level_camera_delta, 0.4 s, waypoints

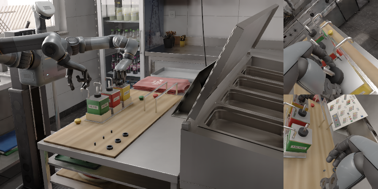R -296 404 1392, 1 100 0, 88 -1 48, 36, tips 17 21 124, 26 73 125, 6 73 125, -13 40 66. L -132 494 1770, -1 100 2, 52 -1 85, 22, tips 16 -19 124, 26 -71 125, 6 -45 64, -14 -42 57. Base. Camera 649, -1 31 95, 100 2 0

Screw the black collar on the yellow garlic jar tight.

R500499500500500500501t500501500i500500500m500500500r500500500 L501499504501410498506t500504500i500495500m500502507r500501505 B500500500
